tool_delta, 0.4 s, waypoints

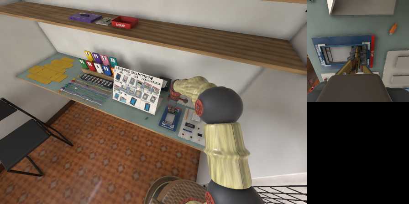R 150 775 513, -1 100 1, 38 0 92, 0. Camera 1610, 0 79 61, 100 0 0

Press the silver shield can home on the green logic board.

R499498522500499501501
